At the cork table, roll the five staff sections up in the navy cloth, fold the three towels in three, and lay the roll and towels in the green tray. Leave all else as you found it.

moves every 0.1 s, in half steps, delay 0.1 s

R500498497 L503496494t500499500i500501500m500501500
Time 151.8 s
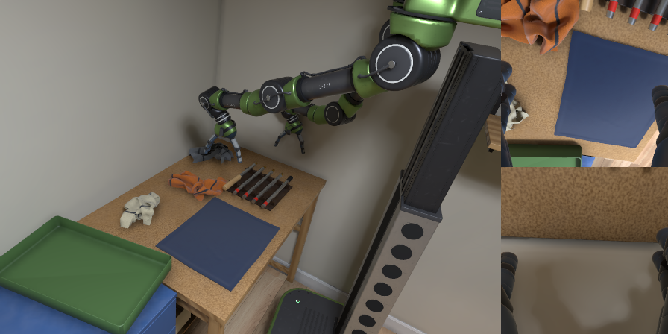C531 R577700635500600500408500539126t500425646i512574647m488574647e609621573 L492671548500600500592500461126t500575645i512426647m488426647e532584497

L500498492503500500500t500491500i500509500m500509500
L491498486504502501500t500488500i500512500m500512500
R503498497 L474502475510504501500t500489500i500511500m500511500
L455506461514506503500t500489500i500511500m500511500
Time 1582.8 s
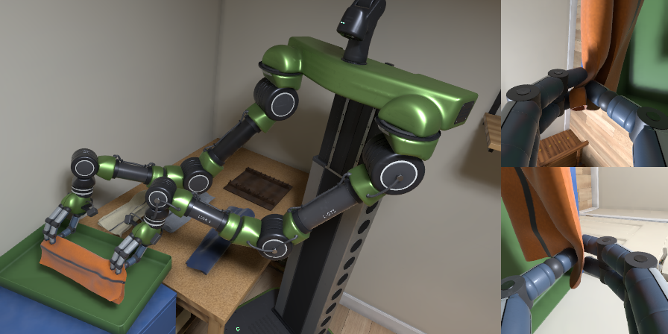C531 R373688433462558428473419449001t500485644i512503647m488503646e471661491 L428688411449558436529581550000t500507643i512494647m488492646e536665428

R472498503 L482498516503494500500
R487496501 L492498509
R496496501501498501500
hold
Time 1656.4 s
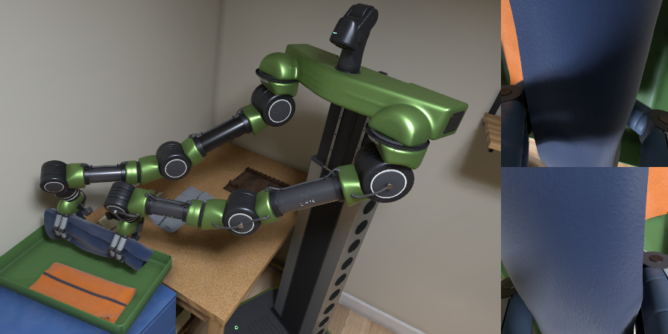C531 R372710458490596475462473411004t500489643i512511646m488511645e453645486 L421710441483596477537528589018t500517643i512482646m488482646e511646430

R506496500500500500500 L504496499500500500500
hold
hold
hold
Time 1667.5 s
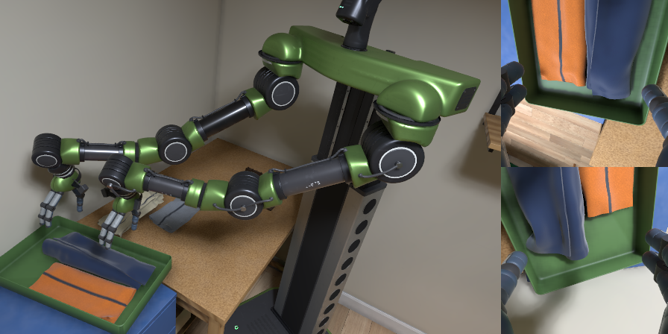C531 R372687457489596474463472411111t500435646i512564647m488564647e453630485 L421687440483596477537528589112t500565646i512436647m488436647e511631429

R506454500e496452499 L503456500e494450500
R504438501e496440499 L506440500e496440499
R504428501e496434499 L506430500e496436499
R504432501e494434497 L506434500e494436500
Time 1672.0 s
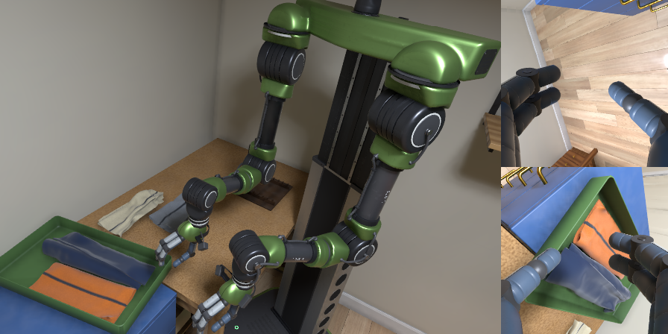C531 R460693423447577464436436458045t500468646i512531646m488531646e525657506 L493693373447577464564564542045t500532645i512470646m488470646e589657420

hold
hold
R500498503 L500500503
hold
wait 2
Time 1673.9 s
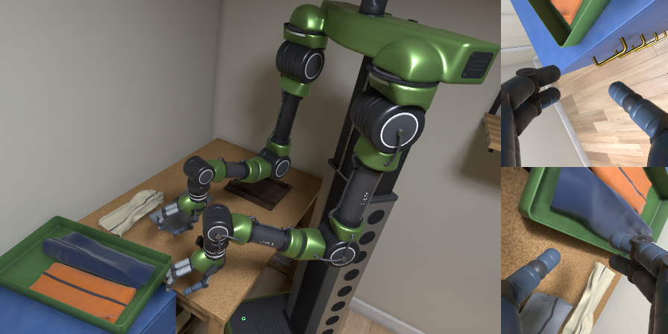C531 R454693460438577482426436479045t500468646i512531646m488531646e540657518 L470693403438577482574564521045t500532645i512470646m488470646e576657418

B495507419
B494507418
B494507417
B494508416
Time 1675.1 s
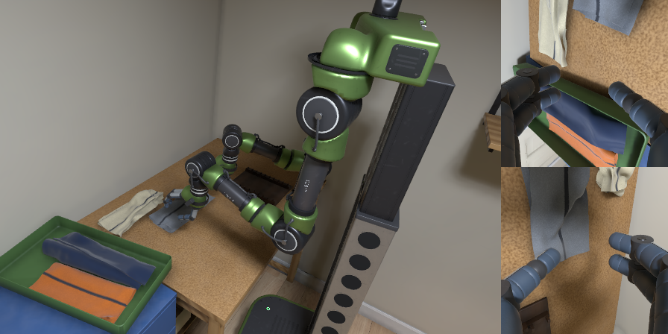C531 R480693537441577526430436531045t500468646i512531646m488531646e583657527 L455693483441577526570564469045t500532645i512470646m488470646e547657426

B497504455
B497503463
B498503472
B498502480
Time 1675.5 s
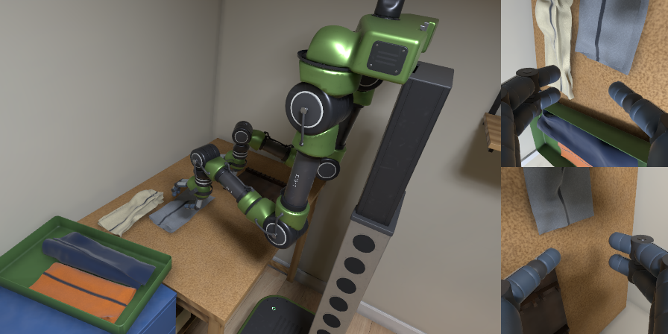C531 R490693549445577533435436540045t500468646i512531646m488531646e592657525 L459693498445577533565564460045t500532645i512470646m488470646e542657431

B499501489
hold
hold
hold
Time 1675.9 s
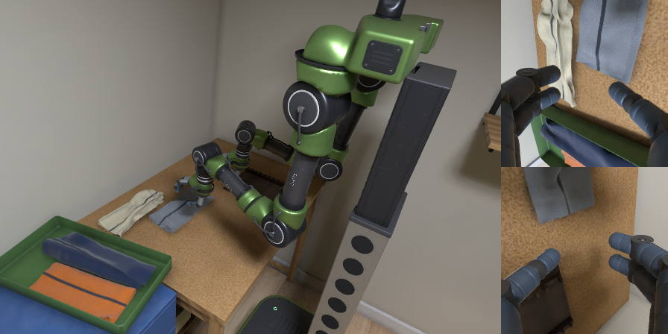C531 R492693551446577535436436542045t500468646i512531646m488531646e594657524 L460693501446577535564564458045t500532645i512470646m488470646e541657432

R499502499499500499500t500497500i500503500m500503500 L499502499499500499500t500503500i500496500m500496500
R494508497497500494500 L497508497497500494500
R486520497493500490500 L492520497493500490500i500497500m500497500
R480530497490498484500 L486530497491498486500
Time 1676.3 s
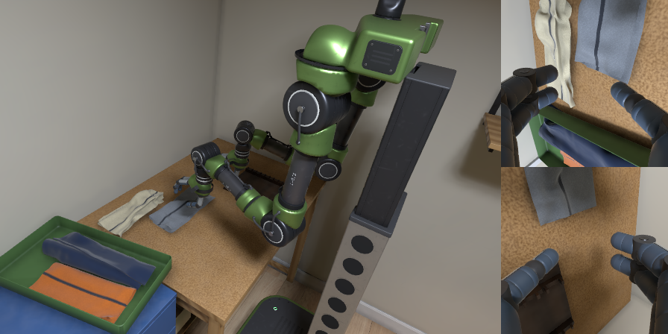C531 R492694551447578534435437542050t500466646i512533646m488533646e593657524 L459694501447578534565563458051t500534645i512467646m488467646e540657432

R473542499489498480500 L482540499489498480500
R470548499486498477500 L479548499486498477500
R470552499484498473500 L479552499486498477500
R473554499484498473500 L480554497487498479500
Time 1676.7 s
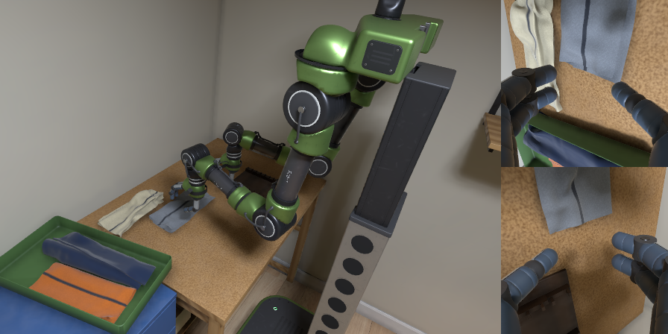C531 R487701550457586528427449546051t500466646i512534646m488533646e584655526 L456701501456586528572552454051t500535645i512466646m488466646e534656437

R475554497484498473500 L483556497490496482500
R479556499483498475500 L484556499490496482500
R480556500483498475500 L486556500489498480500
R483558503483498475500 L486558503487498476500
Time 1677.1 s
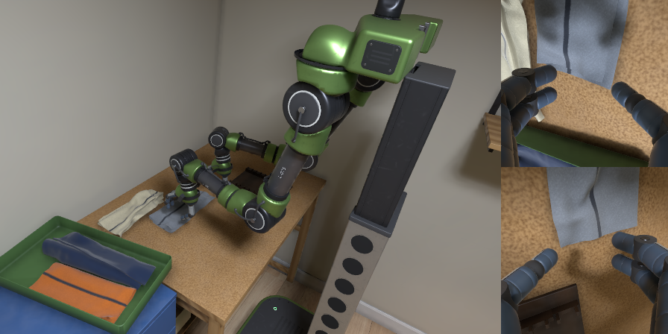C531 R483711550471594518420466549051t500466646i512534646m488533646e571651529 L453711500466592521579540453052t500535645i512466646m488466646e527655442

R484558504483498475500 L489558503486498475500
R487558504484498476500 L490558504484498473500
R490554504486498477500 L493554504481500470500
R494548503489498480500 L494548506481500470500
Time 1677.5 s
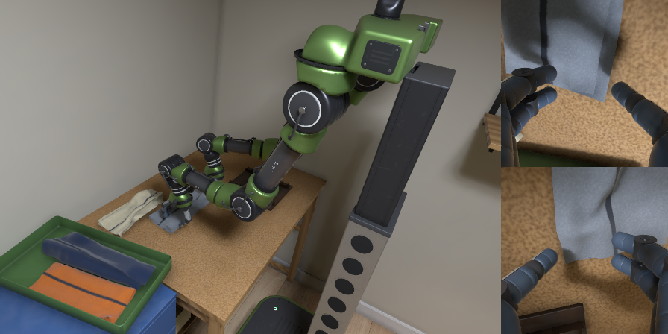C531 R480722550485599509415483551051t500466646i512534646m488533646e557644534 L451722501480597512584523451052t500535645i512466646m488466646e517651450

R499534501491500486500 L497534503484500476500
R501522501494500492500 L500522500490500484500
R504510501
hold
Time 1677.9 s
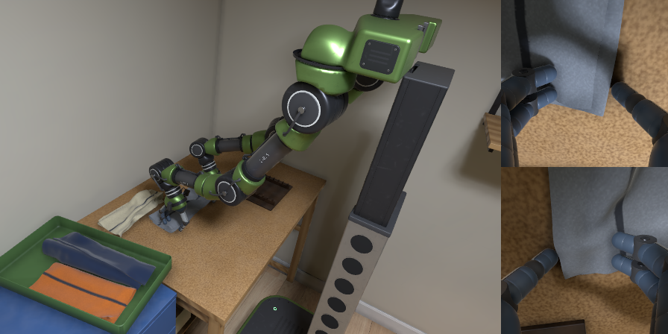C531 R479728551494600503414493551051t500465646i512534646m488533646e545635538 L450728501494600504586507449051t500535645i512466646m488466646e505645458

hold
Rt500499500
R503502500
Rt500498500 Lt500501501
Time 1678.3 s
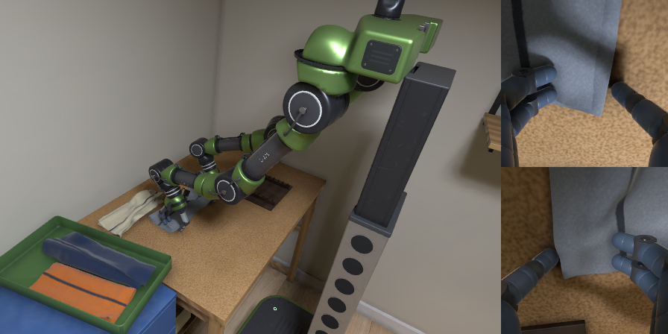C531 R479728551494600503414493551050t500466645i512534646m488533646e543634538 L451728501494600504586507449051t500535645i512466646m488466646e505644459

hold
Rt500504500i500495500m500495500 L500500500t500495500i500505500m500505500
R503502500 L499502501
R501502501 L497502503i500505500m500505500
R499502504t500505500i500495500m500495500 L497502503t500495500i500505500m500505500
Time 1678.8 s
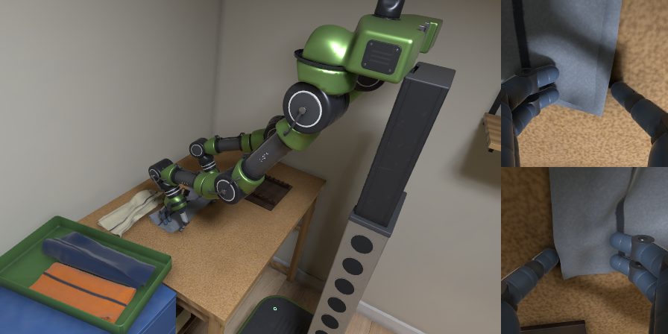C531 R479728551494600503414493551047t500467645i512531646m488531646e543634538 L451728501495600503586506449047t500533646i512469646m488469646e504644459

R496502504 L497502503t500495500i500505500m500505500
R496502504i500495500m500495500 L496502504i500505500m500505500
R497502503t500505500i500496500m500496500 Lt500495500i500505500m500505500
R496502504501500501500i500496500m500495500 L494502503t500495500i500505500m500505500
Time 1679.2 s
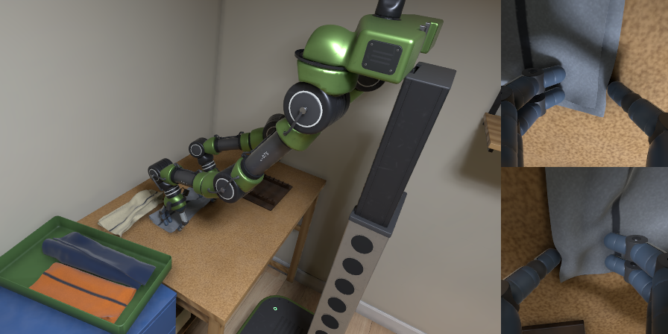C531 R479728551494600503414494551041t500468645i512526646m488526646e541632539 L450728501495600503586506449039t500531646i512475646m488475646e503643460

R496502504i500496500m500495500 L494502503t500495500i500505500m500505500
R496502504t500505500i500496500m500495500 L494502503t500494500i500505500m500505500
R497502503t500505500i500496500m500495500 L496502504t500494500i500505500m500505500
R497502503i500496500m500495500 L497502503i500505500m500505500
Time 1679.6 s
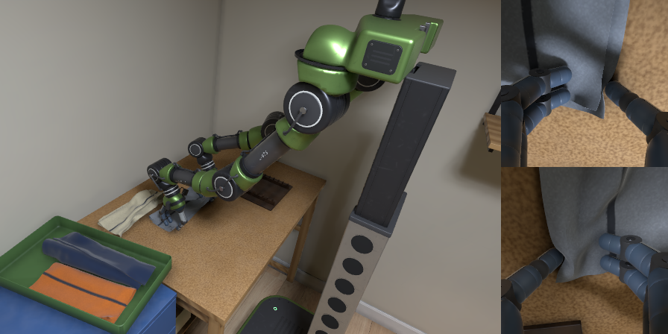C531 R478728552494600503414494551033t500471645i512521646m488522647e539630539 L449728502495600503586506449031t500528646i512480646m488480647e502642460

R497502503t500505500i500496500m500495500 L497502503t500494499i500505500m500505500
R497502503t500505500i500496500m500495500 L497502503t500494499i500505500m500505500
Rt500505500i500496500m500495500 L494502503t500494500i500505500m500505500
R497502503t500506500i500496500m500494500 Lt500495500i500505500m500505500
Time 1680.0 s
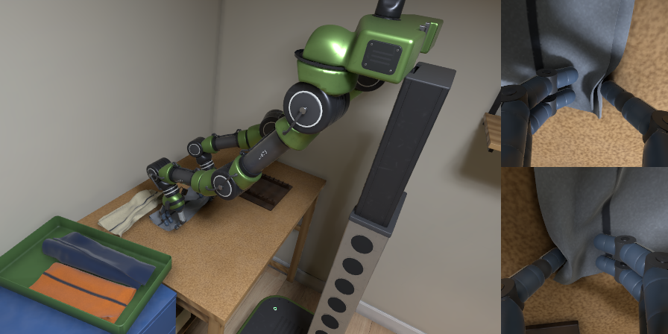C531 R477728552494600503414494551026t500473646i512516646m488517647e538629540 L448728502494600503586507449020t500523645i512486647m488485647e501641461

Rt500506500i500496500m500494500 L499500501t500495500i500505500m500505500
R499502501t500506499i500496500m500494499 L499500501t500494500i500505500m500505500
R501502501t500506499i500495500m500494499 L499502501t500494500i500505500m500506500
Rt500506500i500495500m500494500 L499502501t500499500i500506500m500506500
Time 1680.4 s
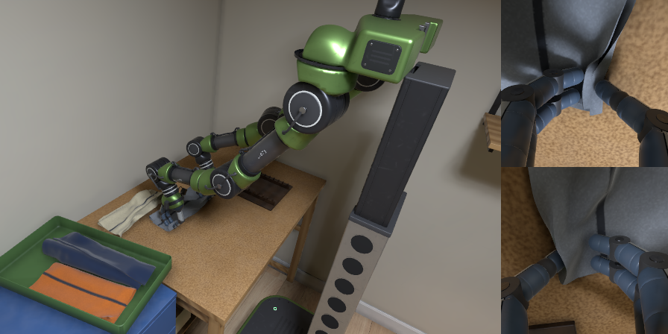C531 R476728553494600503414493551015t500479646i512511646m488512647e535626541 L447728503494600504586507449011t500518646i512491647m488490647e500641462

Rt500505500i500495500 Li500506499m500507499
Rt500505500i500495500m500495500 Lt500499499i500507499m500507499
Rt500501500i500495500m500499500 Lm500507499
Rt500501499i500494499 Lt500493498i500504498m500505498
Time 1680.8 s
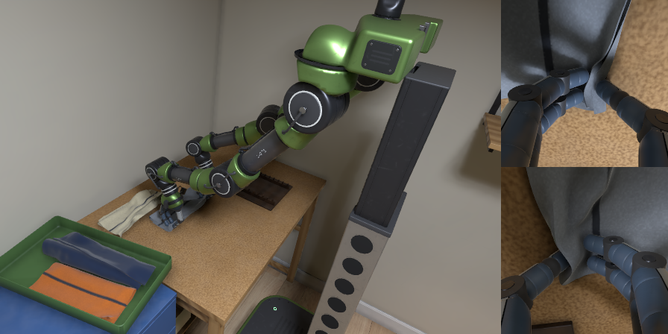C531 R475728553494600504414493551009t500482646i512507647m488509647e535625541 L447728503494600504586507449008t500520647i512496647m488493648e500640462

Ri500494499 Lt500484494i500510495m500511495
Rt500511496i500493497m500492497 Lt500476489i500515491m500517491
Rt500519492i500487493m500486493 Lt500475488i500517491m500517491
Rt500525488i500482490m500481491
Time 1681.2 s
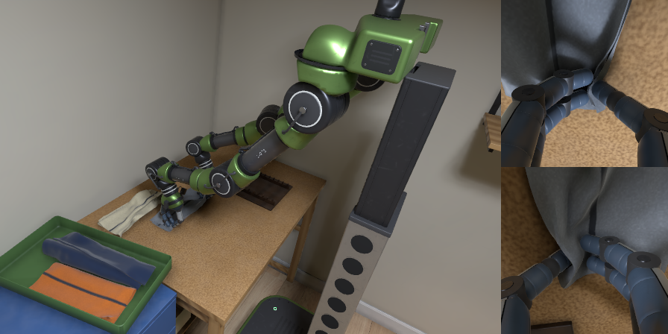C531 R475728553493600504414493551007t500482645i512505647m488508647e535625541 L447728503494600504586507449000t500515644i512499646m488499645e500640462

Rt500520490i500485492 Lt500479490
hold
hold
R503496500501500501500 L501496499501500504500
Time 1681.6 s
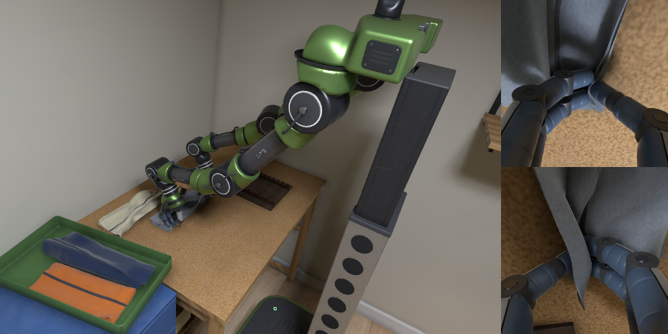C531 R476729553494600503414493551000t500489643i512501645m488502644e535625541 L447728503494600504586507449000t500514644i512499646m488499645e500640462

R503490500504500504500 L501490499503500506500
R503478500507500510500m500488494 L500478500509500514500
R506464500510500516500 L500466500513500521500
R506456500510500518500 L503458500516500524500
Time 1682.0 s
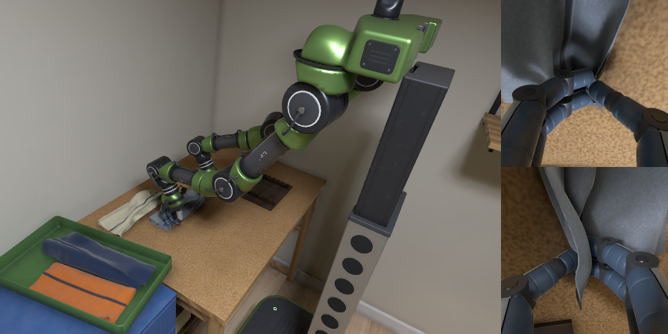C531 R475726553489599506415488551000t500490643i512501645m488502644e544635538 L446726503488599507585514450000t500512644i512500646m488500645e506645458

R506454500510500518500 L504456499516500524500
R504464499510500516500 L503464500511500520500
R503476500507500510500 L501476501507500513500
R501486501
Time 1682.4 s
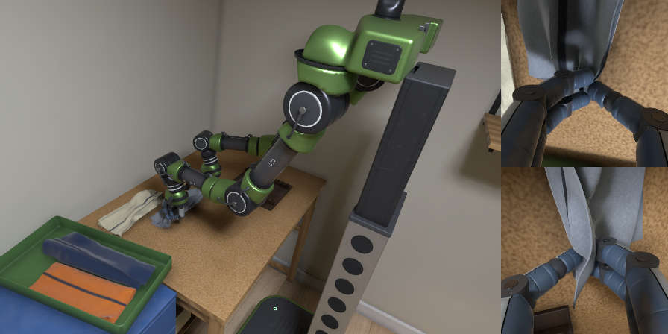C531 R476720553481597511416478550000t500490643i512501645m488502644e552641535 L447720503477596514583527451000t500512643i512500646m488500645e513649453

R501494501 L500494500
R500498500500500503500
hold
hold
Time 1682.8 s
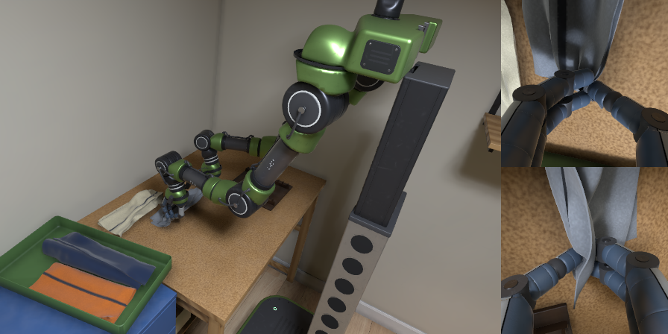C531 R475719553479597512417476549000t500490643i512501645m488502644e555643534 L446719504476596515583529452000t500512643i512500646m488500645e514650452

hold
R504500499 L504502499
R506502497500500497500 L506506497499500499500
R510508496499500496500 L510514496496500496500
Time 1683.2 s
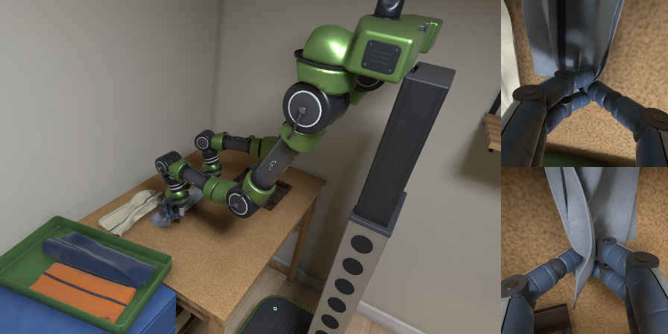C531 R475719553479597512417476549000t500490643i512501645m488502644e555643534 L447719504476596515583529452000t500512643i512500646m488500645e514650452

R511512494496500493500 L514518491496500493500
R514516491494500492500 L517524489493500490500
R516518490494500492500 L520528486493500487500
R518518490494500492500 L520528489493500487500
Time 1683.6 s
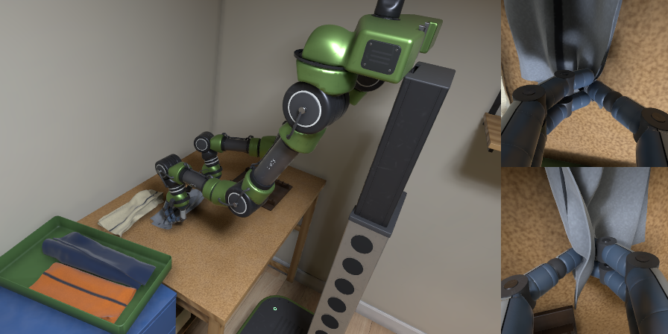C531 R477721552483598510416480550000t500490643i512501645m488502644e554642535 L449723502480597512584523451000t500511643i512500646m488500645e514650452

R517518491496500493500 L518526490493500490500
R513512493497500494500 L514520491496500493500
R508508494499500496500 L510514493496500496500
R506502497 L507506496
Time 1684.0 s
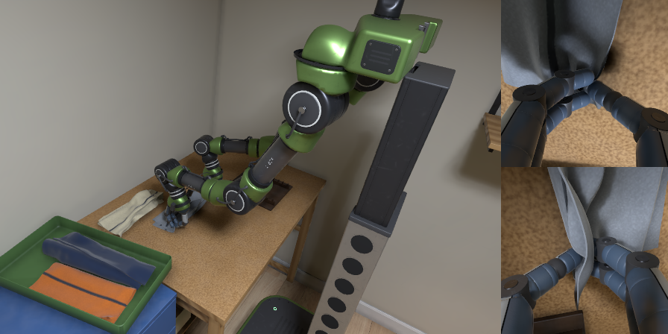C531 R480724551487599508415485550000t500490643i512501645m488502644e552641535 L451727500486599508585516450000t500512643i512500646m488500645e512648454

R504500499499500499500
hold
hold
hold
hold
